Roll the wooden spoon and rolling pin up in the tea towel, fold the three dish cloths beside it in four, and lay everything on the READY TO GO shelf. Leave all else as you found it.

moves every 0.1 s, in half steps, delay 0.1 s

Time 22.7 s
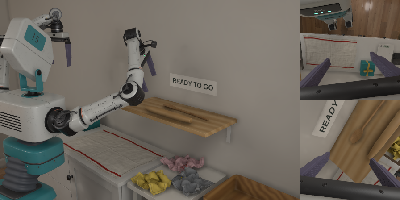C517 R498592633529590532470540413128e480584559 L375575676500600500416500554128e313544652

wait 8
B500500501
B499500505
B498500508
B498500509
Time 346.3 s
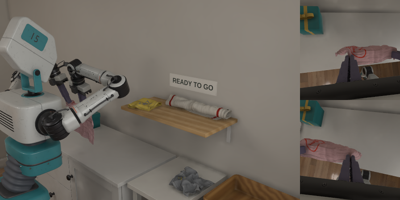C517 R410633653506595531573517433003e463584586 L381631682533594510573481434003e302603710

hold
R498506499 L499508502
R499514502 L498518503
R500522504500498500500 L499528506501502498500
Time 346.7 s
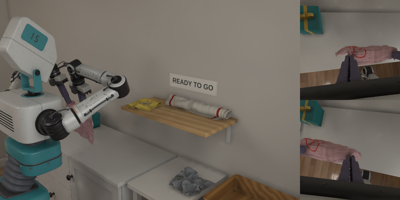C517 R410634653506595531573517433003e463584586 L381633682533594510573482434003e302604710

R501528505499498502500 L500534507
R504532509 L501538510
R508536514499500502500 L507538516
R515536522497500501500 L513536521499500502500
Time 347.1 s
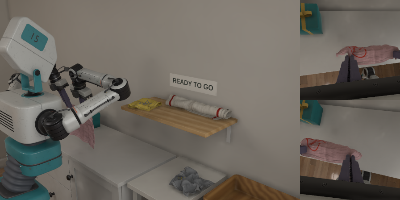C517 R410640654505595531573517434003e465587587 L381640684534594510572481433003e298607710

R524534527497500501500 L519534527
R526532531497500501500 L526534531499498502500
R528532532497500501500 L530530533499498502500
R528532532497500501500 L530530533500500504500
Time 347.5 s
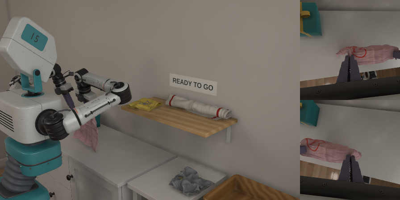C517 R415648661504596529573517434003e466592589 L386648690532594509573481434003e299611710

R527534529 L528532532
R526534527 L525534528
R526534527 L525534526e506506501
R526534527 L525534526e511506501
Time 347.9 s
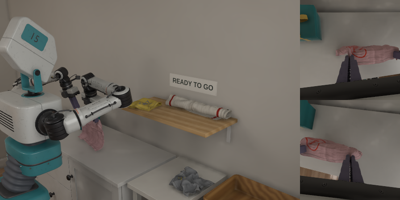C517 R421655667504596528573516434003e466597590 L392655696530595509573483434003e303614711

R526534527499500497500 L526532527
R525534526 L525534526502500501500
R525534526 L525534526
R527534525 L526534527
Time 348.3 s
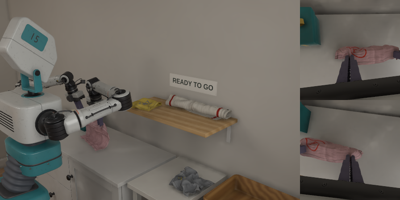C517 R427663673505596527573515434003e466602592 L398663702530595509573483434003e306617712

R525534526 L525534526
R522532522 L522532522
R519528520 L519528520
R514520515498502499500 L514520515502500501500
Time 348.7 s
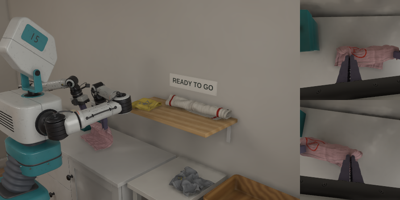C517 R432670678505596527573515434003e466606594 L403670707530595509573483434003e310620712

R508514509 L508514509
R505508503 L504506505
R502502501
hold
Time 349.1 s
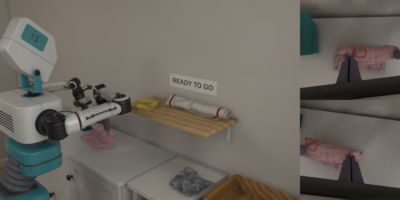C517 R434673680505596526573514433003e465608595 L405673709529595510573484434003e312621712

L500500500
hold
L502500501
R501502505500502500500 L506502510500502500500
R501504510500508500500 L511506520500506500500
R499510511499512502500 L515510527499512502500
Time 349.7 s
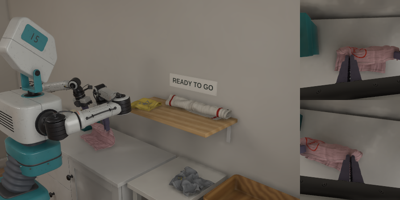C517 R434673680506596526572514432003e465608596 L406673710529595509572484433003e312621712

R496512511498516503500 L514512531498516503500
R494516510498518503500 L508516523498516503500
R486518504496516502500 L496518511498516503500
R473518487496510502500 L479518493500510504500
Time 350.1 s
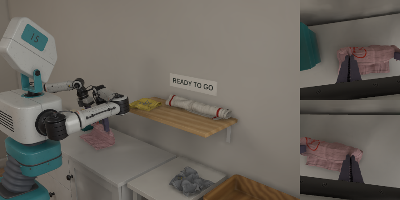C517 R433676683506597524563515424003e463609599 L408676716528596505565485425003e315622712

R460518473496506502500 L466520478500504504500
R462524469496502502500 L463524472499502506500
R465528473494500503500 L466528476499500506500
R470536476494500503500 L471536479499500506500
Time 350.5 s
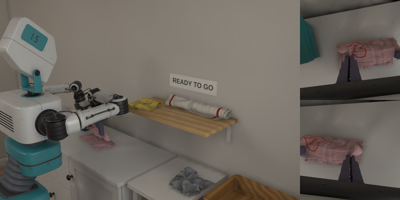C517 R425681678505598521560514421003e462611600 L401681711525597503562486423003e311624712

R474540481494500503500e497514505 L474540481499500506500
R481540485e495512504 L479538484
R485534489 L485534489e488510498
R489526491 L488528493
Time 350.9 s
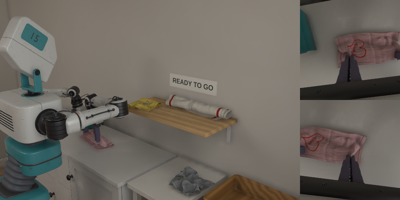C517 R420690674504598517559512420003e461614601 L396689707521598502563488423003e307626711

R493516496 L493516496
hold
hold
hold
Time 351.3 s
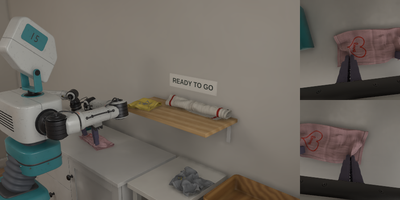C517 R419693673504598517559512420003e461616602 L395692707521598502563488423003e305627711

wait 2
R503506502498498499500 L497506501501498503500
R506514501497496498500 L496514500501496503500
R506518501497494498500 L496516500501494503500
R506514501498494499500 L496514500502494504500
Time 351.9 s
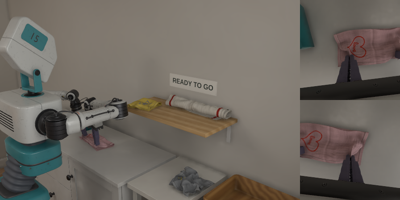C517 R419694673504599516561511421003e460616602 L395694707520598503564489424003e306627711

R504508500 L497510501
hold
R501502498
hold
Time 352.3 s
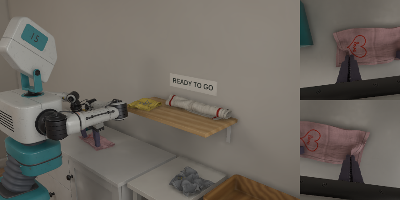C517 R420696674504599516563510423003e460617602 L394696706519598504566490426003e307628711

R501502498498500499527 L499498502500500500527
hold
hold
hold
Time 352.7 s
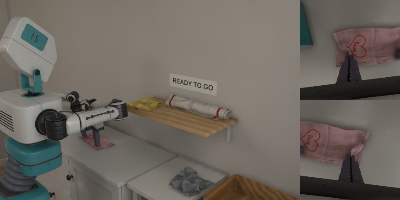C517 R420696673504599515563509423011e460617602 L394696706519598504566490426007e306628711

hold
L500500500
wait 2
R500484500500500500504 L500486500
R501468498 L500470500
